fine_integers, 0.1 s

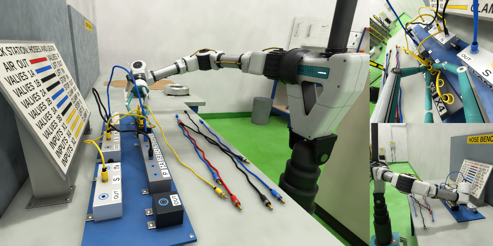R 612 -300 66, 6 81 -58, 38 -56 -74, 16, tips 0 -16 199, 17 0 199, -6 -7 195. Base. Camera 683 523 354, -29 -89 -35, -96 29 6
61238,-30014,6619,-21738,-3943,-2899,1589,0,-1641,19907,1723,9,19933,-603,-720,19468,0,0,0

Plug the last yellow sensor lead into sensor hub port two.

61346,-29566,8194,-24113,-4668,-2609,1624,0,-1630,19813,1730,101,19862,-622,-665,19408,23,-9,0
